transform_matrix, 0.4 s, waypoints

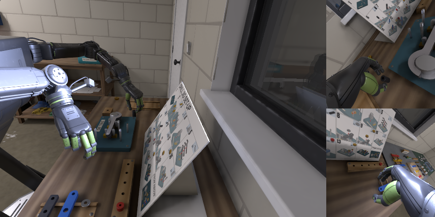R 439 -272 124, 0 0 -100, 71 -70 0, 47, tips 15 16 124, 24 78 125, 6 78 126, -10 40 66, -22 39 59. L 547 172 47, 0 0 -100, -87 50 0, 31, tips 15 -24 124, 24 -70 125, 7 -70 125, -10 -40 66, -22 -39 59. Base. Camera 638 -717 478, 7 90 -43, 100 -5 6
right matrix: 0.702 0.712 -0.004 0.439 0.712 -0.702 -0.005 -0.272 -0.006 0.000 -1.000 0.124; gripper: 0.047; thumb: 0.015 0.016 0.124; index: 0.024 0.078 0.125; middle: 0.006 0.078 0.126; ring: -0.010 0.040 0.066; little: -0.022 0.039 0.059
left matrix: -0.500 -0.866 -0.002 0.547 -0.866 0.500 -0.005 0.172 0.005 -0.001 -1.000 0.047; gripper: 0.031; thumb: 0.015 -0.024 0.124; index: 0.024 -0.070 0.125; middle: 0.007 -0.070 0.125; ring: -0.010 -0.040 0.066; little: -0.022 -0.039 0.059
base: 0.000 0.000 0.000

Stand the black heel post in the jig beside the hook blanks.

right matrix: 0.702 0.712 -0.004 0.439 0.712 -0.702 -0.004 -0.272 -0.006 0.000 -1.000 0.124; thumb: 0.015 0.015 0.124; little: -0.021 0.039 0.058
left matrix: -0.500 -0.866 0.000 0.546 -0.866 0.500 -0.005 0.172 0.004 -0.002 -1.000 0.034; little: -0.021 -0.039 0.059
